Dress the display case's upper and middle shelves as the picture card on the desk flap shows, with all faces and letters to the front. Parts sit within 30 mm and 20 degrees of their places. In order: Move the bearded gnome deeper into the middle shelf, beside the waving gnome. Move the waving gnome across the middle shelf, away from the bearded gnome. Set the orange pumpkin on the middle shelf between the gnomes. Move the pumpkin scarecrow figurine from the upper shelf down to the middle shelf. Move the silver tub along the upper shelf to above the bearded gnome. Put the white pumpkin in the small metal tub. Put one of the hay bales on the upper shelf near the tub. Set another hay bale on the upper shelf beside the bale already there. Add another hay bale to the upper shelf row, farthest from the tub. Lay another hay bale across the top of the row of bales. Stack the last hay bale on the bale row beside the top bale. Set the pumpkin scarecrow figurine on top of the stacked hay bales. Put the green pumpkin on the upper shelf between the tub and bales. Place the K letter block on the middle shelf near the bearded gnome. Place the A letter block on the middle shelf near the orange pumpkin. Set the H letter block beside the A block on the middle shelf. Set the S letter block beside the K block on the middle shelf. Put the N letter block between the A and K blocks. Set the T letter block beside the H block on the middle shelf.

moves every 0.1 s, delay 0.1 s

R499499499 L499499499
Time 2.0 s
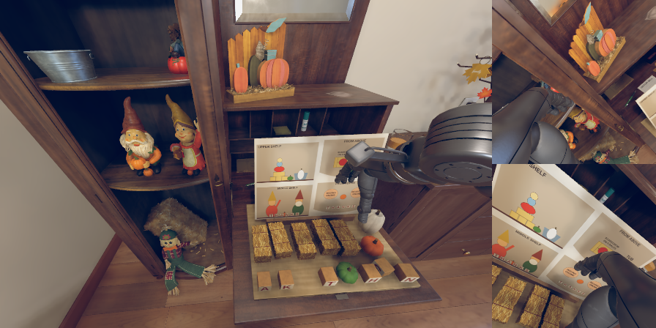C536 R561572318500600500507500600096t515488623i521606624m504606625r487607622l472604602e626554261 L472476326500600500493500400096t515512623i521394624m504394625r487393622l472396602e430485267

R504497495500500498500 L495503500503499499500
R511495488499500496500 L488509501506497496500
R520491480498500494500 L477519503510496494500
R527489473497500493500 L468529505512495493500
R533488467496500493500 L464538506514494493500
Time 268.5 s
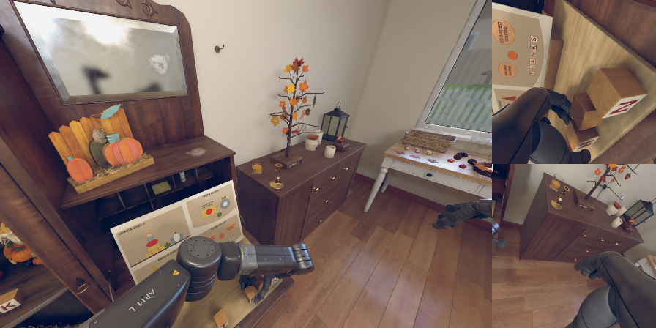C528 R604568298500600500494500600096t515488623i521606624m504606625r487607622l472604602e631539202 L504662323456576452565490425044t515482624i523424625m506424626r490460567l479461560e472592305

Lt500497500i500502500m500503500
Lt500491500i500508500m500509500
Lt500498500i500502500m500502500r500500499
Lt500494499i500502500m500503499r500500498l500500499
Lt500490498i500504499m500504498r500500497l500500497
Lt501485497i500507499m500508498r500500497l501500497
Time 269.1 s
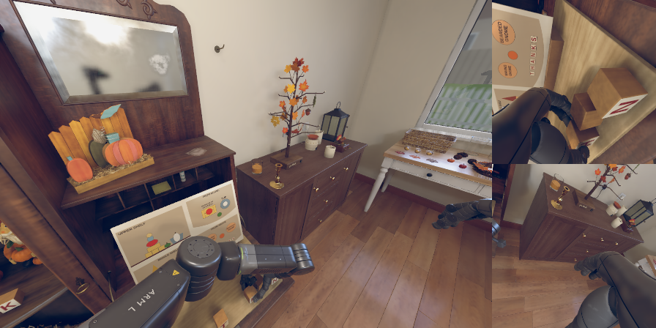C528 R604568298500600500494500600096t515488623i521606624m504606625r487607622l472604602e631539202 L504662323456576452565490425033t515476624i523428625m506429625r490460565l479461559e472592305

Lr500500497
Li499507499r500500497l501499498
L500498500r500500497l500500498
L500491500t501487497r500500497l500500498e501491503
L499482500r500500497l500500498e499482508
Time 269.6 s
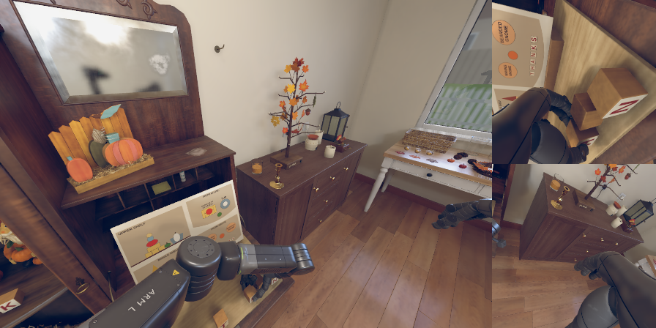C528 R604568298500600500494500600096t515488623i521606624m504606625r487607622l472604602e631539202 L504662323456576452565490425030t515475624i523430625m506430625r490460561l479460555e472592305

L498476500e498476510
L498475500r500499498l500499498e499475510
L499477500e500477508
L499482500e501482505
L500489500r499499499l500499499
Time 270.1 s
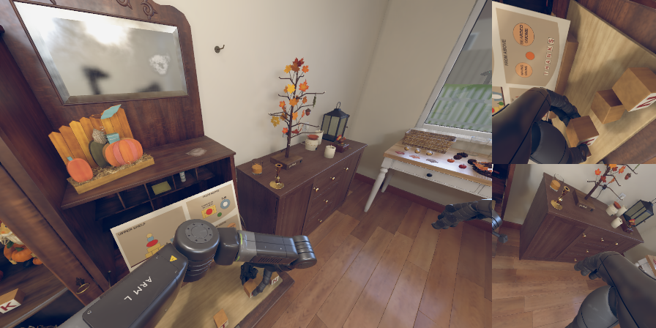C528 R604568298500600500494500600096t515488623i521606624m504606625r487607622l472604602e631539202 L504652323456576452565490425030t515475624i523430625m506430625r490459558l479459552e471582309

hold
hold
Lr500499499
hold
L493499499499499498500
L482497496499498495500
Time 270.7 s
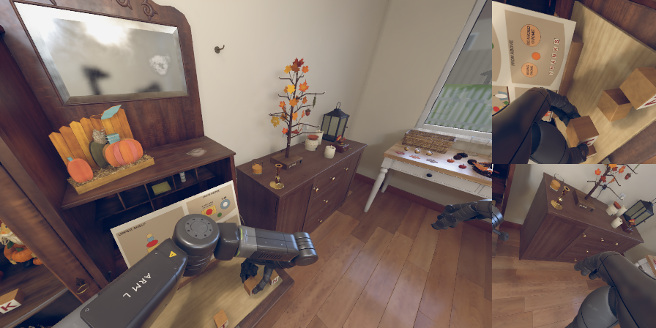C528 R604569298500600500494500600096t515488623i521606624m504606625r487607622l472604602e631539202 L504650323456576452565490425030t515475624i523430625m506430625r490458556l478458551e471579310

L466496492499497493500
L453495488499497493500e442488514
L444495486499497495500e444474513
L441494484498497497500e448465509
L440495482498497498500e449468504
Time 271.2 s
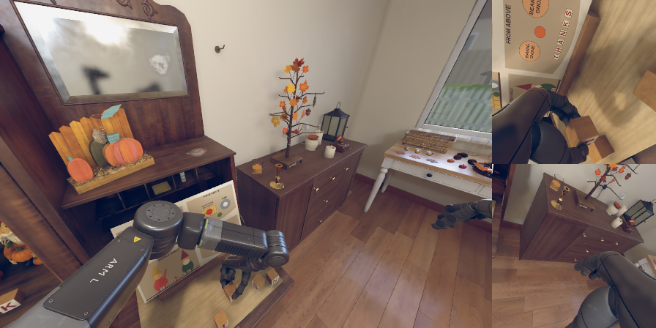C528 R604568298500600500494500600096t515488623i521606624m504606625r487607622l472604602e631539202 L485648318466579449567482428030t515475624i523430625m506430625r490458556l478458551e450574315

L440495481498497498500e450470499
L439496481498497499500e450474495
L439494481499498499500e448479490
L440495480e447485486
L441495479500499500500e446491481
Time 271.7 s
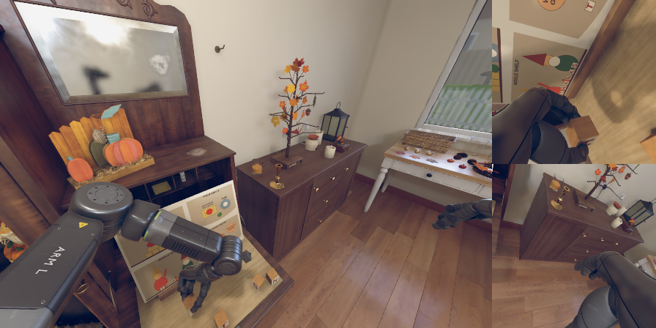C528 R605568298500600500494500600096t515488623i521606624m504606625r487607622l472604602e631539202 L457646309471579446569479431030t515475624i523430625m506430625r490458556l478458551e424561315

L442495479e445495476
L442495479501500501500
L441494479
L442493480502500502500
L441493480501500503500
